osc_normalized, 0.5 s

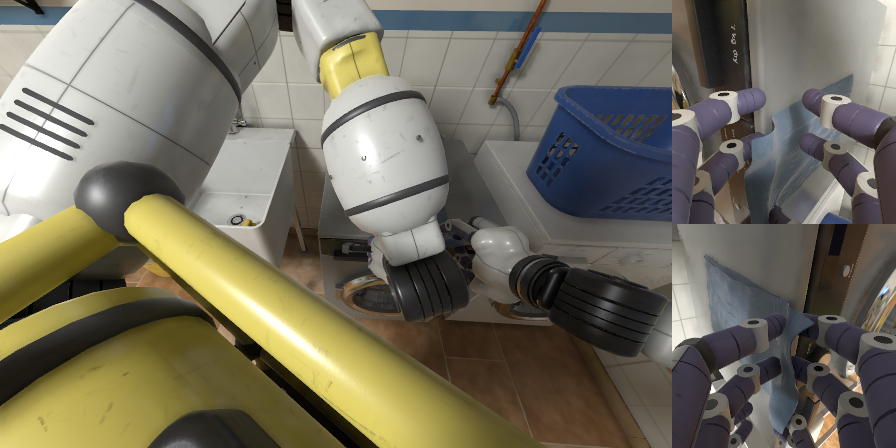R 603 -27 887, 58 50 -64, -49 -42 -77, 1, tips 29 -8 232, 29 18 232, -29 12 235, -29 -14 235. L 532 141 893, 66 39 -64, 55 32 77, 40, tips 29 32 235, 29 -33 235, -29 -32 235, -29 32 235. Camera 134 42 1403, 52 34 -78, 55 -84 0

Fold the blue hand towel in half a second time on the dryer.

[0.000, 0.000, 0.000, 0.000, 0.000, 0.000, 1.00, 0.000, 0.000, 0.000, 0.000, 0.000, 0.000, 0.000, 0.000, 0.000, 0.000, 0.000, 0.000, -0.023, -0.010, -0.022, 0.000, 0.000, 0.000, 0.61, 0.000, 0.000, 0.000, 0.000, 0.000, 0.000, 0.000, 0.000, 0.000, 0.000, 0.000, 0.000]
